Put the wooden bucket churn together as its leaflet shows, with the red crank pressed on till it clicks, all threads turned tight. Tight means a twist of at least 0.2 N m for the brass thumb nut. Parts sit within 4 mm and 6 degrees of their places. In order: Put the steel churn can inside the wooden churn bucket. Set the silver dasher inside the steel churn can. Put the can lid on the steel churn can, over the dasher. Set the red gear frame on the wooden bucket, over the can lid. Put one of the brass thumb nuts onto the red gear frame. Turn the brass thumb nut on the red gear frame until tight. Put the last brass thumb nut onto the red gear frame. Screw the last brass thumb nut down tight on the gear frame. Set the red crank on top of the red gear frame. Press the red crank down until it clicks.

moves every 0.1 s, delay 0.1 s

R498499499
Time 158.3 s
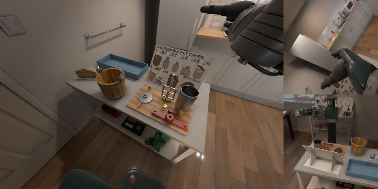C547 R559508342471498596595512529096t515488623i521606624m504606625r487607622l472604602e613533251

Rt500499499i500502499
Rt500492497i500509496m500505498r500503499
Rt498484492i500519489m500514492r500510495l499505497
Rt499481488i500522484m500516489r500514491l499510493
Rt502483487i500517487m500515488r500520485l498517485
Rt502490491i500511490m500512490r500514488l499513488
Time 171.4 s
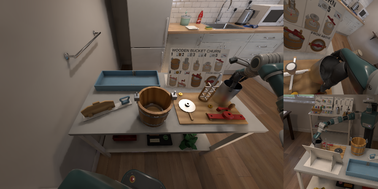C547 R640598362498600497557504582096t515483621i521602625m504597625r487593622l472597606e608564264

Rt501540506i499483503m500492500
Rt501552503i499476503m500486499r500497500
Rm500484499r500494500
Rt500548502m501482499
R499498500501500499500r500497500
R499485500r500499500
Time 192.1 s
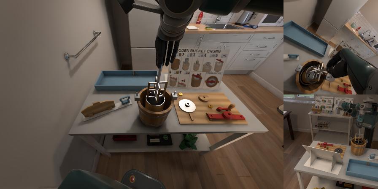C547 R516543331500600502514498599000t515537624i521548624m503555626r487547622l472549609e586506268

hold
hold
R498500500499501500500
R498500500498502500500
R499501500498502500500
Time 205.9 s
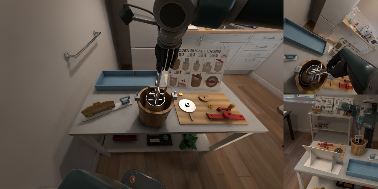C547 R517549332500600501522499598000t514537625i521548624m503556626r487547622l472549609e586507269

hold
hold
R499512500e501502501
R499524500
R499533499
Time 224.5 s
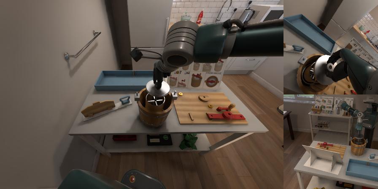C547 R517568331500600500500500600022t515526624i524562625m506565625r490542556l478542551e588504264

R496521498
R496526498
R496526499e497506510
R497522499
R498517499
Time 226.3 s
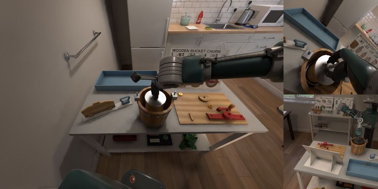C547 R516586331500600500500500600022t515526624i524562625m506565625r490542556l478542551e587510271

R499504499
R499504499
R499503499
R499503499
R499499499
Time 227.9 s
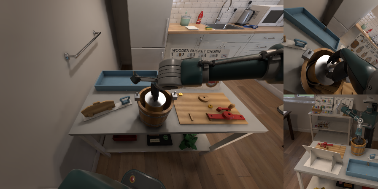C547 R516587331500600500500500600027t515523624i524564626m505568625r490542556l478542551e587511271

Rt500492500i500511500m500508500r500500503l500499503
Rt500488500i500516500m500513500r500499504
Rt500485500i500519500m501517500r500497505l501498506
Ri500514500r500499506
Rl500500503
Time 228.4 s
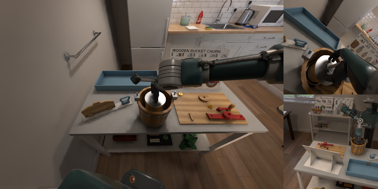C547 R516587330500600500500500600061t515509625i524585626m506585626r490540562l479539556e587511271

Rr500501503l500500502
Rr500500502l500500502
hold
hold
Rr500500501
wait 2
R499491499
R499477499
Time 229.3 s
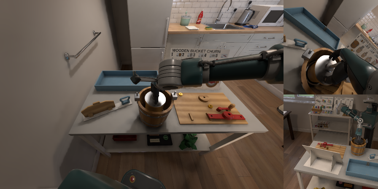C547 R516587331500600500500500600066t515506624i524587626m506587625r490540566l478539559e587511271

R499463500
R499453500e499482484
R504457499501502502500
R514471498504506506500
R525487497507509510500
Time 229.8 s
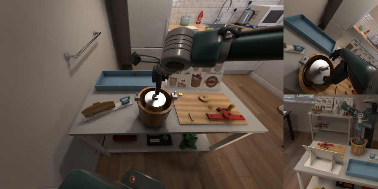C547 R517569330499600501501499600066t515506624i524587626m506587625r490540566l478539559e588504264

R531500496508510512500
R533508496507510513500
R532511496506510513500e532524472
R531512496506510513500
R530513496506510514500
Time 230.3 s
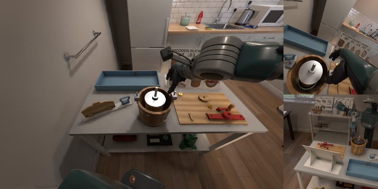C547 R534568329476596517522489597066t515506624i524587626m507587625r490540566l478539559e608516246

R531514497505510514500
R531514497505510514500
R531515496504509514500
R532515496504509515500e516532464
R536516497501510514500e512525464
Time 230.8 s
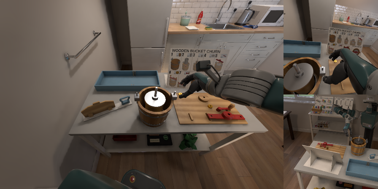C547 R551576328456584531542489590066t515506624i524587626m507587625r490540566l478539559e620534229

R541519497497512511500
R545520497494513508500
R547521497492513506500
R547521497491512506500
R547520497491512505500
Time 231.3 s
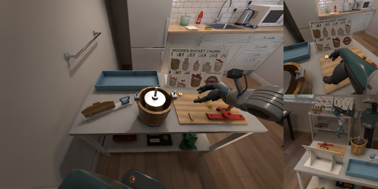C547 R575586327449578535562505578066t515506624i524587626m507587625r490540566l478539559e622543216

R543518497489512501500e500501495
R536515497488511496500e499494504
R530512499487510493500
R529512499486509492500
R528512499487509491500
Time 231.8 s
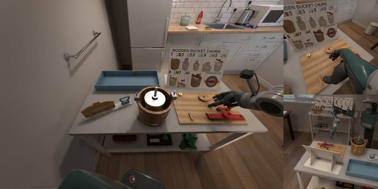C547 R595595326456585529576517563066t515506624i524587626m507587625r490540566l478539559e622542217

R528512499488509490500
R528512499488510489500
R528511499488510489500
R528511499489510490500
R527512499490510490500e497501521
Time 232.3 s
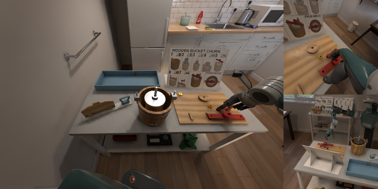C547 R611602325475596514588516544066t515506624i524587626m507587625r490540566l478539559e621538227

R524511499491509490500
R522509499492508491500
R520508499494507493500
R517508499496504495500
R512506499498502497500
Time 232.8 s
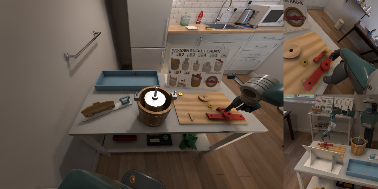C547 R627608324493600500596507527066t515506624i524587626m507587625r490540566l478539559e619539237

R505502499
hold
hold
hold
R499499500
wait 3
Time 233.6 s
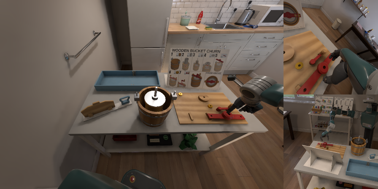C547 R629610324494600499596506526066t515506624i524587626m507587625r490540566l478539559e619539237

R499509501
R499519503
R499524503e501516506
R499523501
R499520499
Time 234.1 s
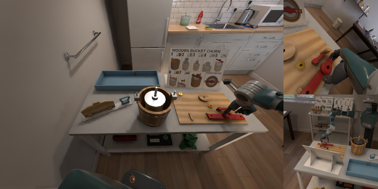C547 R629619325494600499596506526066t515506624i524587626m507587625r490540566l478539559e619544240

R498514499501500500500
R498508499
hold
R499499500
hold
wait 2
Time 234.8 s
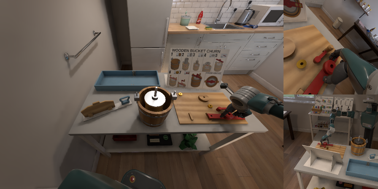C547 R629623325494600500596506526066t515506624i524587626m507587625r490540566l478539559e619546240

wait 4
Rt500505500i499497500m500495500
hold
Ri500497500m500495500
Rt500504500i500497500m500495500
Rt500504500i500496500m500495500
Rt500504500m500495500
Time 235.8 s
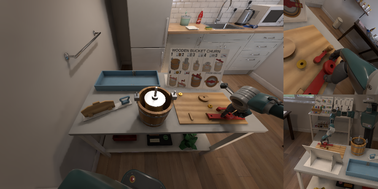C547 R629623325494600500596506526055t515512624i524583626m506581626r490540566l478539559e619546240

Rt500504500i500496500m500495500
Rt500504500i500495500m500500499
Rt500504500i500495500
Rt500499500i500495500
Rt500500499i500499500
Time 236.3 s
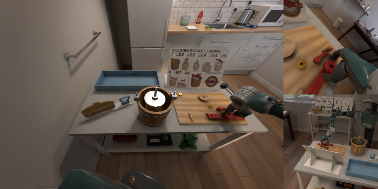C547 R629623325494600500597506526048t515515624i524577626m506579625r490540566l478539559e619546240

Rt501513498i500493499m500493499r500500499
Rt502527494i499487497m499487497r500500497l501500497
R499498499t503536490i498481496m499483496
Ri498482496r500500497
Rt502535489i498480495m500482495r500500497l501500498
R499490500l500500498
R499476500r500500497l500500498
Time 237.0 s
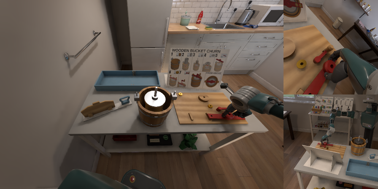C547 R629623325494600499596506526043t516519624i524575625m506577625r490540562l479539556e619546240

R498460500
R498448499i498481496r500501497l500501498e499482494
R494444500500499499500e498480495
R490445500e497481497
R482449500t504535489r500501498l500501498
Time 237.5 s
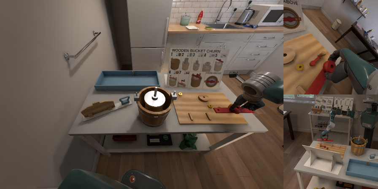C547 R628600325495600500596505526042t514519624i525575626m506577625r490541558l479540553e619537236

R474451500500499499500
R466457500
R459464500r499501499e492482510
R453472499499500499500e490482514
R450478499e489483516
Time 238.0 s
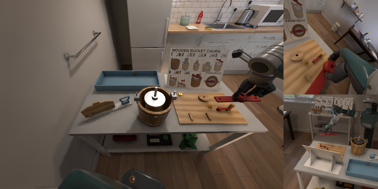C547 R611578325496600500596504527042t514519624i525575626m506577625r490542556l478541551e615528240

R448482499499499499500e488485518
R448484499e486485521
R447485499e484484522
R447484499500500499500t505535488e482483523
R447484499e477478522
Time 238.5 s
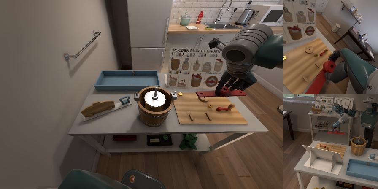C547 R584570325497600499596503528042t514519624i525575626m506577625r490542556l478541551e607519251

R447485499500499500500e471471519
R448485499500499500500e465466516
R448484499e463468516
R448484499500500499500e460469515
R448485499e459475515
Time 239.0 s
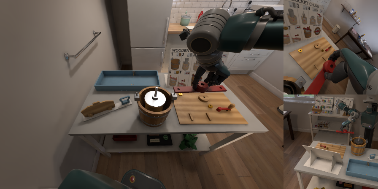C547 R556563325499600499596501529042t516519624i525575626m506577625r490542556l478541551e588502261

R448487499e462483517
R449490499500499500500e460484514
R453495499500499499500e458483510
R459500499e464490511
R469507499e476499512
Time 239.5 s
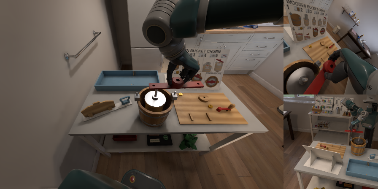C547 R530559324501600499596499530042t516519624i525575626m506577625r490542556l478541551e567493267

R481514499e486504512
R491513499e493504508
R496505499
hold
hold
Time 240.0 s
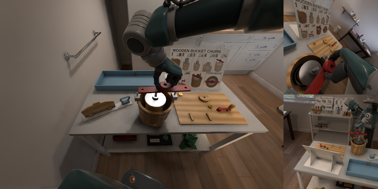C547 R523564324500600499596500530042t516519624i525575626m506577625r490542556l478541551e563494271

hold
hold
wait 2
R491498508
R483498516500501500500
R481500517
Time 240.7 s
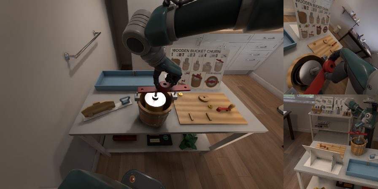C547 R522564326500600499596500530042t516519624i525575626m506577625r490542556l478541551e562494272

R485502512
R492501505
hold
R500498499
hold
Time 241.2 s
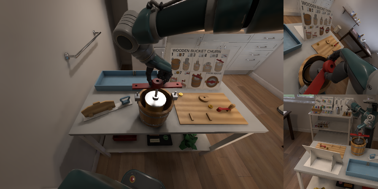C547 R516565331500600499596500529042t516519624i525575626m506577625r490542556l478541551e556497276

R499498499500501500500
R499498499
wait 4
R499499499
hold
hold
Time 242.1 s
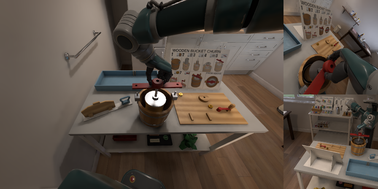C547 R516565331500600499596500528042t516519624i525575626m506577625r490542556l478541551e556497276

hold
Rt503535489i497480495
R500499499
R500500499
R500502499
R499503499
R499503499
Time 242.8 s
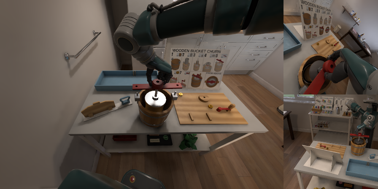C547 R517566331500600499596500528042t516519624i524575626m506577625r490542556l478541551e556497277

R499502499
R499502499
R499503499
R499503499
R499503499
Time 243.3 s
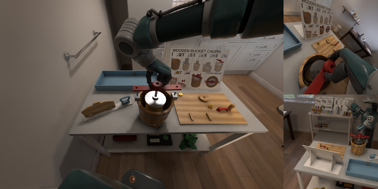C547 R517569331500600499596500528042t516519624i524575626m506577625r490542556l478541551e556498278

R499503499
R499503499
R500502499
R500503499
R499503500
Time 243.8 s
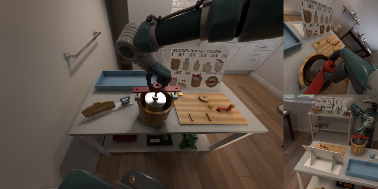C547 R517572331500600499596500528042t516519624i524575626m506577625r490542556l478541551e556499278

R499504500
R499504499
R499504499
R499504499e497500501
R500504499
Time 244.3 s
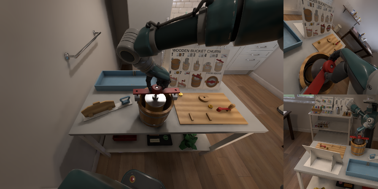C547 R517575331500600499596500528042t516519624i524575626m506577625r490542556l478541551e556500279

R499504499
R499504499
R499504499
R499504499
R499504499
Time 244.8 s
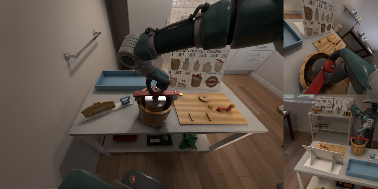C547 R517578331500600499596500528042t516519624i524575626m506577625r490542556l478541551e555501280

R499504499
R499504499
R499504499
R499504499
R499498499
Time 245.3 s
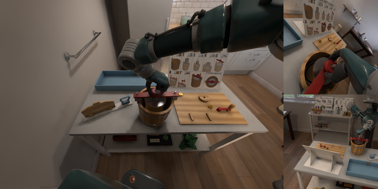C547 R517580332500600499596500528042t516519624i524575626m506577625r490542556l478541551e555502281

hold
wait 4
R499500499t502532491i497482496m500484495
Rt501515497i499492498m500492498
Rt500499500i501500500m500500501
Ri501501500m500501500
